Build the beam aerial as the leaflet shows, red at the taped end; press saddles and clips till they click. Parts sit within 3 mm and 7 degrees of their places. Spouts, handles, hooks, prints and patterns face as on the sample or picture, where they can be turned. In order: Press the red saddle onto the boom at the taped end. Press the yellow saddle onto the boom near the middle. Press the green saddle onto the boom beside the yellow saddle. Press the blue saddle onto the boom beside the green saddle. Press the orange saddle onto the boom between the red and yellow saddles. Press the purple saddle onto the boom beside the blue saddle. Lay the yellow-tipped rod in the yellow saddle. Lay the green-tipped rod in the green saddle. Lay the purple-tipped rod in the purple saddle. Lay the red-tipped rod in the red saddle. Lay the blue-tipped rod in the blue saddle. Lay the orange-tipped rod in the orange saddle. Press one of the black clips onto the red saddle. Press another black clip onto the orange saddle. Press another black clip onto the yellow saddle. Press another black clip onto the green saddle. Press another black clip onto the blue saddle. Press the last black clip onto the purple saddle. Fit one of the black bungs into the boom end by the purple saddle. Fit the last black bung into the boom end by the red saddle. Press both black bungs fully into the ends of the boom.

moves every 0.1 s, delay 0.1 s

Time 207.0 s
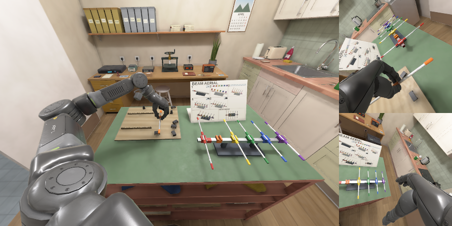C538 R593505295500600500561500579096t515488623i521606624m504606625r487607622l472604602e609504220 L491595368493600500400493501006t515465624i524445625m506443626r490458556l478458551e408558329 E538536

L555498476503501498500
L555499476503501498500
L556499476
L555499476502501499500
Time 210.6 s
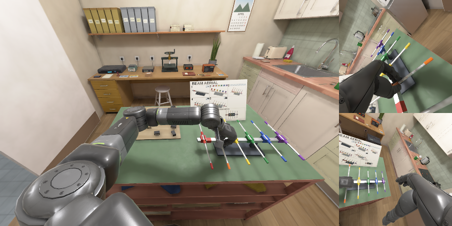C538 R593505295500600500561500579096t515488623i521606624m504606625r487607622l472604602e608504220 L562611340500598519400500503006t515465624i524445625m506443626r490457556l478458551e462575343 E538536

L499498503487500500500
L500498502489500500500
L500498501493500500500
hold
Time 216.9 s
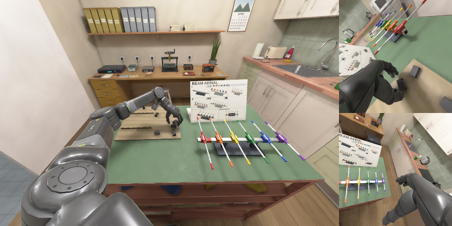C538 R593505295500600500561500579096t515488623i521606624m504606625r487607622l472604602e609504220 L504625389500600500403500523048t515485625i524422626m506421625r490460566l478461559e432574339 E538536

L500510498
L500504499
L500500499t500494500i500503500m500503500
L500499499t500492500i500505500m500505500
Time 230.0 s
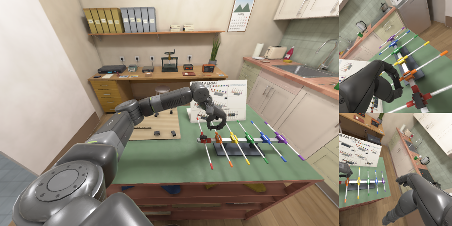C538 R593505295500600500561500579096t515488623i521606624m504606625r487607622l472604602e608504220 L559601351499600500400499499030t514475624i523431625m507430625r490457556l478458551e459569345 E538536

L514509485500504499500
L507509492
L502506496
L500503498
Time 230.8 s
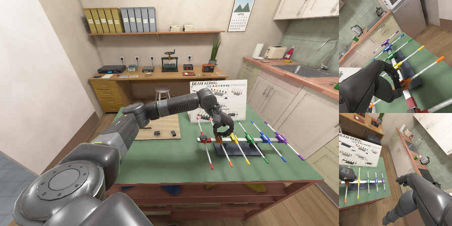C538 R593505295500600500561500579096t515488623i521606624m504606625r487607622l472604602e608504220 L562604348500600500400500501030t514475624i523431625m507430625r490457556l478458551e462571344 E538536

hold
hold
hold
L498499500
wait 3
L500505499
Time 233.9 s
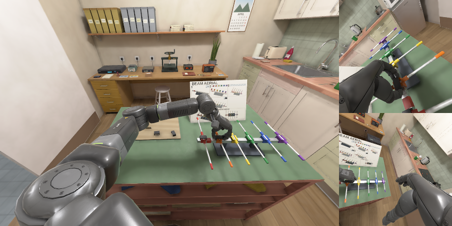C538 R593505295500600500561500579096t515488623i521606624m504606625r487607622l472604602e609504220 L562611348500600501400500501037t514479625i524428625m506427625r490457556l478458551e462574343 E538536

Lt500508500i500492500m500492500r500501503l501503503
Lt500505500i500496500m500496500r500502507l500502505
Li500499500l500501504
Lt501499500r499500503
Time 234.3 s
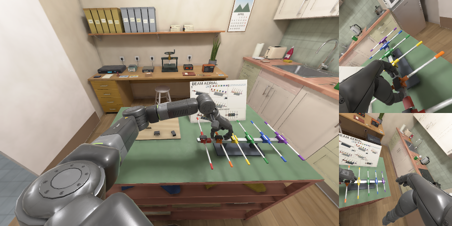C538 R593505295500600500561500579096t515488623i521606624m504606625r487607622l472604602e608504220 L562611348500600501400500501049t515486624i524422625m506422625r490459564l478461557e462574343 E538536

Lr500500502l501500502
L498494500r500500502
L497486500l500500502
L489478503e492487504
L478474506500499500500
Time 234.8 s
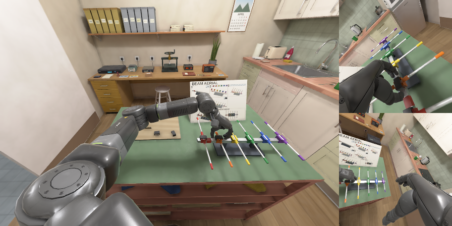C538 R593505295500600500561500579096t515488623i521606624m504606625r487607622l472604602e608504220 L560606349500600500400500501048t515485624i524422625m506422625r490459565l478461559e460572344 E538536

L463478510500498500500
L451485514500498500500
L444494516500498500500
L443500517499497500500
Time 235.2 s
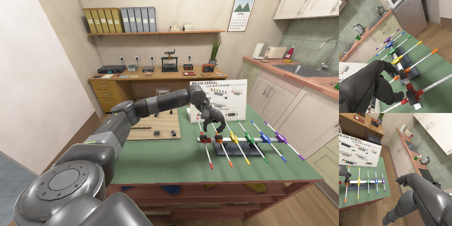C538 R593505295500600500561500579096t515488623i521606624m504606625r487607622l472604602e608504220 L543600354500600501400500498048t515485624i524422625m506422625r490459565l478461559e444568344 E538536

L444504516499497501500
L444505517500497501500
L444505516500497501500
L444505516500497500500
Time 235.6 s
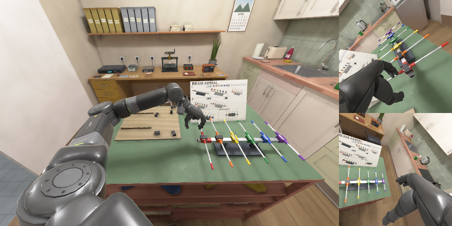C538 R593505295500600500561500579096t515488623i521606624m504606625r487607622l472604602e609504220 L524602360500600500400500495048t515485624i524422625m506422625r490459565l478461559e425567338 E538536

L444505516
L443505516500498500500
L444506516500497500500
L445508516500497500500
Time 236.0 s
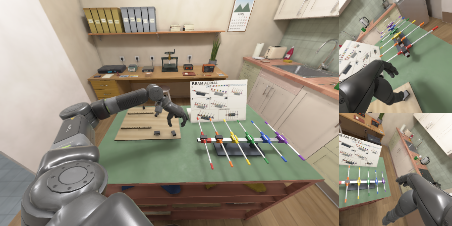C538 R593505295500600500561500579096t515488623i521606624m504606625r487607622l472604602e609504220 L499605367500600500400500491048t515485624i524422625m506422625r490459565l478461559e408561329 E538536

L448513515500497501500
L453518514500497501500
L464521511
L476522507500499500500
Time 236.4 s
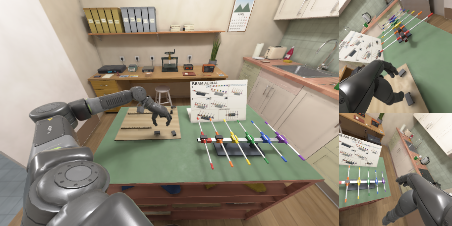C538 R593505295500600500561500579096t515488623i521606624m504606625r487607622l472604602e609504220 L482610372500600500401500487048t515485624i524422625m506422625r490459565l478461559e399556321 E538536

L488519503500499500500
L495514501
L499508500
L500503499
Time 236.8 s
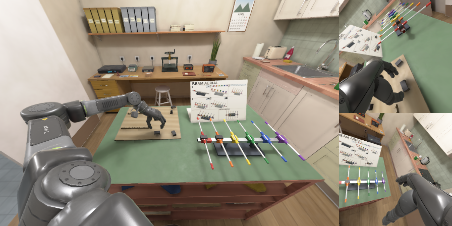C538 R593505295500600500561500579096t515488623i521606624m504606625r487607622l472604602e609504220 L477618374500600500401500486048t515485624i524422625m506422625r490459565l478461559e399555320 E538536

L500501499
hold
hold
hold
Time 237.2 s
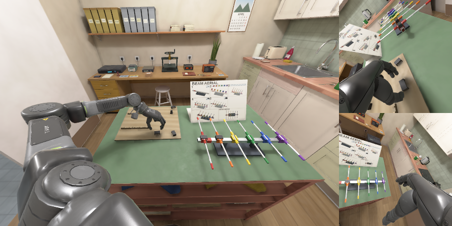C538 R593505295500600500561500579096t515488623i521606624m504606625r487607622l472604602e609504220 L477618374500600500401500486048t515485624i524422625m506422625r490459565l478461559e399555320 E538536

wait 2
L502498499
hold
L502499499
hold
L501499499
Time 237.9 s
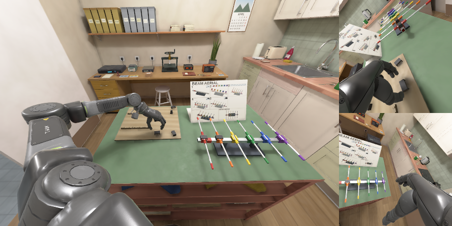C538 R593505295500600500561500579096t515488623i521606624m504606625r487607622l472604602e609504220 L477618374500600500401500486048t515485624i524422625m506422625r490459565l478461559e399556320 E538536

hold
L501502499
L501509499
L501516499
L501520499
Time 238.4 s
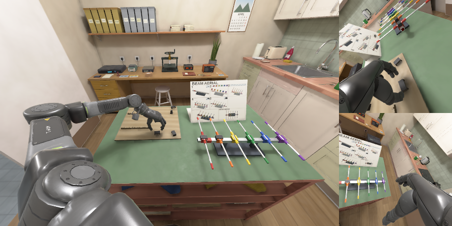C538 R593505295500600500561500579096t515488623i521606624m504606625r487607622l472604602e609504220 L477623374500600500401500486048t515485624i524422625m506422625r490459565l478461559e399557321 E538536

L501518499
L500513499
L500507499
hold
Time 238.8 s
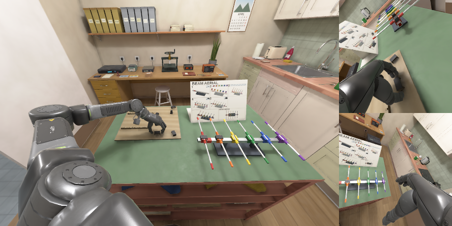C538 R593505295500600500561500579096t515488623i521606624m504606625r487607622l472604602e609504220 L477628374500600500401500486048t515485624i524422625m506422625r490459565l478461559e400558322 E538536

Lt500495500i500505500m500504500
L501499499
Lt500495500i500505500m500504500
Lt500496500i500505500m500504500
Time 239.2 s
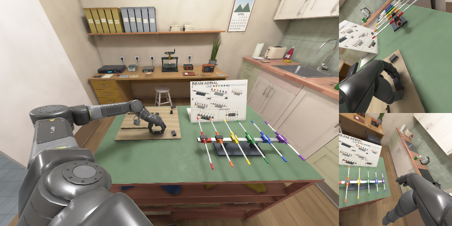C538 R593505295500600500561500579096t515488623i521606624m504606625r487607622l472604602e609504220 L477628374500600500401500486038t515480624i524427625m506426625r490459565l478461559e400558322 E538536

L500499499t500496500i500505500m500504500
Lt500496500i500505500m500504500
Lt500501500i500501500m500504500
Lm500504500
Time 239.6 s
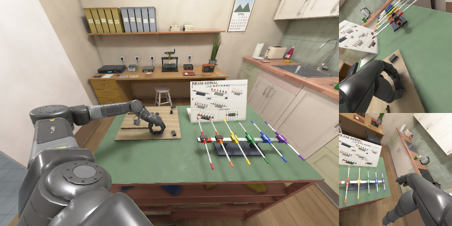C538 R593505295500600500561500579096t515488623i521606624m504606625r487607622l472604602e609504220 L477628374500600500401500486034t515479625i524431626m506431625r490459565l478461559e400558322 E538536

Lt500494499i499503499m500501500
Lt501486497i499506499m500502499r500500498l501499498
Lt501480496i499508498m500505498r500500497
L501497500i499509498m499507498l501499497
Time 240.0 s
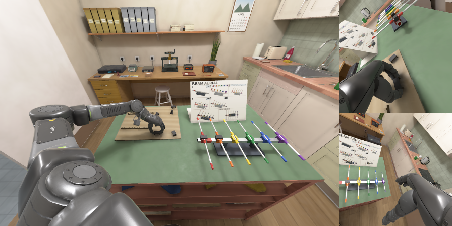C538 R593505295500600500561500579096t515488623i521606624m504606625r487607622l472604602e609504220 L477628374500600500401500486031t515476624i524431625m507430625r490459564l479460558e400558322 E538536

L501490500i499510497m499508497r500500497
L501480499i499510498r500500497l500500498
L503466498l500500498
L508456497r500500497l500500498
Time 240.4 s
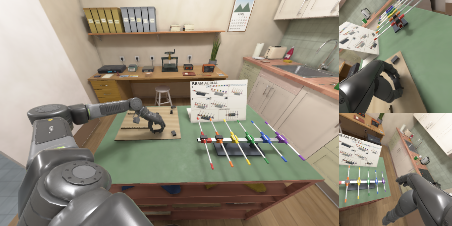C538 R593505295500600500561500579096t515488623i521606624m504606625r487607622l472604602e609504220 L478619374500600500401500486030t515476624i524431626m506431625r490459560l479460554e399557321 E538536

L518449495500501500500
L528451492500502500500m500507498r500499497l500499498
L542459489500503500500e519507518
L551472487499503500500
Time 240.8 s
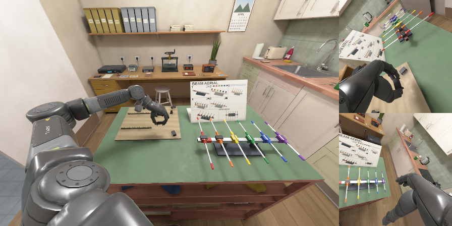C538 R593505295500600500561500579096t515488623i521606624m504606625r487607622l472604602e609504220 L490602371500600500401500489030t515476624i524431626m506431625r490458557l478459552e403557324 E538536

L557483485r499499499l500499499
L559492484500502500500
L560496484501502500500
L560498484500503500500
